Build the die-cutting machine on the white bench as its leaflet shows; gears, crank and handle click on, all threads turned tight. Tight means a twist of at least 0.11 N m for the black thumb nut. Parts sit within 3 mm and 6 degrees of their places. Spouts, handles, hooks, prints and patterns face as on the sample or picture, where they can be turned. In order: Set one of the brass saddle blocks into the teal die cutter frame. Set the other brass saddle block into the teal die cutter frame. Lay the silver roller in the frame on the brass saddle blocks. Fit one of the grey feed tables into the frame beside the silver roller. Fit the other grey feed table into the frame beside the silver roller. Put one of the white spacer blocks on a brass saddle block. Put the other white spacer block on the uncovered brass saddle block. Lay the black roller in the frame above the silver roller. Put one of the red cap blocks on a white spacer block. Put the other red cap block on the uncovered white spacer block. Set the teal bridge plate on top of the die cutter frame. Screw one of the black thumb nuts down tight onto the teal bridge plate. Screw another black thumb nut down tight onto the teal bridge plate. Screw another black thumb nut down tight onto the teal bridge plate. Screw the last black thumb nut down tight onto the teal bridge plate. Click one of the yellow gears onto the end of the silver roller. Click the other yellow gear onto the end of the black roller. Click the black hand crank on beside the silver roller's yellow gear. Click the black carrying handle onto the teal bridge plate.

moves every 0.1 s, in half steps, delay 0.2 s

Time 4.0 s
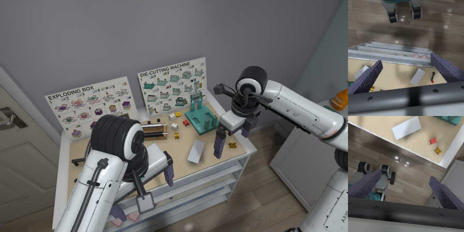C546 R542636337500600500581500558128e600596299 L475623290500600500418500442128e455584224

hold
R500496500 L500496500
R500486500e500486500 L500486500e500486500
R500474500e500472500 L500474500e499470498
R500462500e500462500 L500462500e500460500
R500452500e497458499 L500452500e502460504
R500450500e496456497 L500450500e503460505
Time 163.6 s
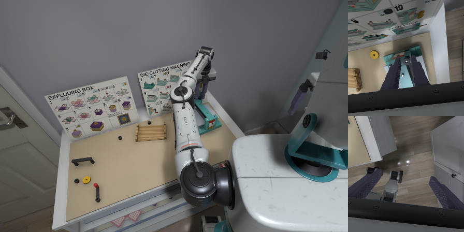C546 R627637373500600500600500498128e688587333 L527671442495600500594505535028e501611373

L502500499507390501500
L500500500507398501500
L500500500504438500500
L500500500500478500500
hold
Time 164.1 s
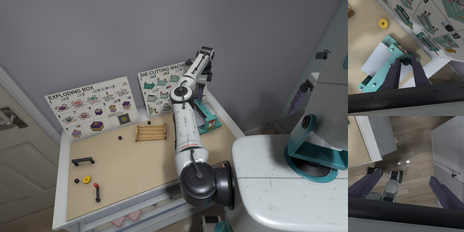C546 R627637373500600500600500498128e688587333 L527671442494600500524501597028e501611373

L500500500500500500472
hold
hold
hold
hold
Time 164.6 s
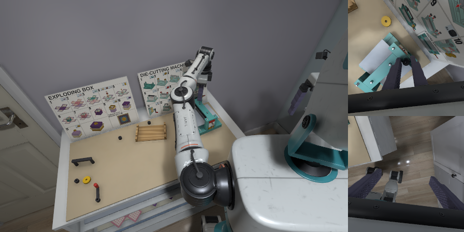C546 R627637373500600500600500498128e688587333 L527671442494600500520501598018e501611373

hold
L500500500500508500500
L500500500497546499500
L500500500496586500500
L499500498493604499500
L499500498491606500500e507492501
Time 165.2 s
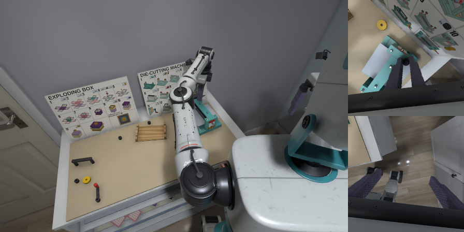C546 R627637373500600500600500498128e688587333 L527671442494600501543502590018e501612373

L499500498490606503500
L499500498492600502500
L498500496495562503500
L498500496496522502500
hold
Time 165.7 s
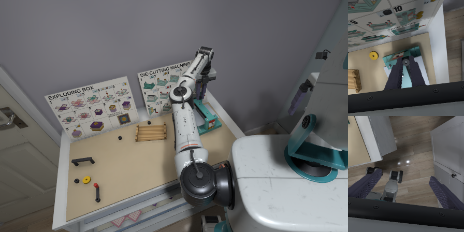C546 R627637373500600500600500498128e688587333 L528671442496600501598504519018e500611373

L498500496497500504500
hold
L498500496497502504500
L498500496497524504500
L498500496496546505500
L498500496495556503500
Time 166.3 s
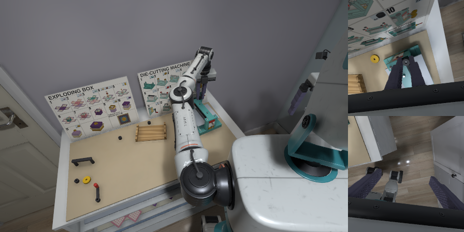C546 R627637373500600500600500498128e688587333 L528671442496600500599504511018e500611373

L498500496495554503500
L496500497497534504500
L496500497497512504500
hold
hold
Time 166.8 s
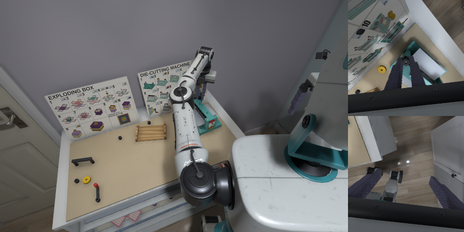C546 R627637374500600500600500498128e688587333 L528671442496600500596504471018e501611373

L496500497499500503510
hold
hold
hold
hold
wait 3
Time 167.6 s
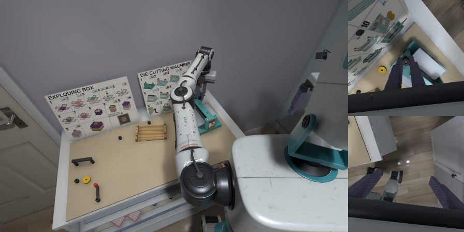C546 R627637374500600500600500498128e688587333 L528671442496600500595504470021e501611373

L502500499501492502500
L502500499503454501500
L500500500504412500500e503494501
L500500500507394501500
L501498502507390501500
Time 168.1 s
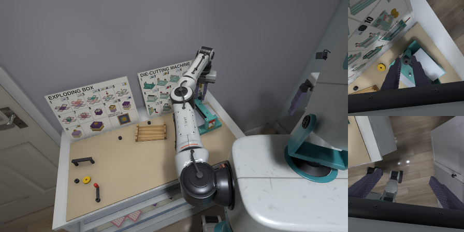C546 R627637373500600500600500498128e688587333 L527671441494600500599506485028e501611373

L500500500506390499500
L500500500506390499500
L500500500505390502500
L500500500505398502500e505496502
L502500499504436500500
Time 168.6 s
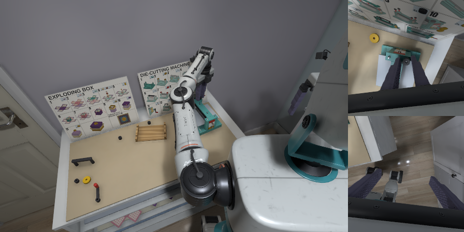C546 R627637373500600500600500498128e688587333 L527671442495600500564503577028e501612373

L498500501502476499500
hold
L500500500500502500472
hold
hold
